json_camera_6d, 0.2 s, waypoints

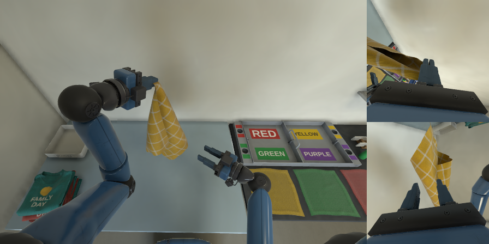R 84 128 683, -82 -39 43, -57 63 -52, 42. L -96 -125 511, 50 -39 77, 18 -83 -53, 2. Base. Head 0 50. Camera 976, 0 -64 -77
{"right": {"position": [0.084, 0.128, 0.683], "rotation": [0.066, 0.673, 0.737, -0.575, 0.629, -0.523], "gripper": 0.042}, "left": {"position": [-0.096, -0.125, 0.511], "rotation": [-0.848, -0.403, 0.343, 0.177, -0.827, -0.534], "gripper": 0.002}, "base": [0.000, 0.000, 0.000], "head": [0.000, 0.871]}

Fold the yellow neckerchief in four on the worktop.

{"right": {"position": [0.072, 0.136, 0.691], "rotation": [-0.009, 0.682, 0.732, -0.546, 0.610, -0.575], "gripper": 0.042}, "left": {"position": [-0.096, -0.125, 0.511], "rotation": [-0.848, -0.404, 0.343, 0.178, -0.827, -0.534], "gripper": 0.000}, "base": [0.000, 0.000, 0.000], "head": [0.000, 0.873]}
